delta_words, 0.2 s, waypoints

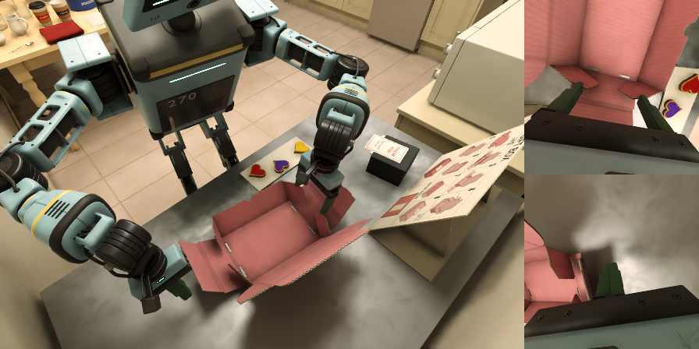R -192 675 221, 31 95 -9, -80 21 -56, 0. L 113 662 471, -14 99 -5, -55 -4 83, 97. Base. Camera 1555, -2 77 64, 100 3 0

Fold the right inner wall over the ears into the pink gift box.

R down 1 near 1 tipaway 0 open 5 L left 2 down 10 near 4 tipaway 0 close 4 B500500500
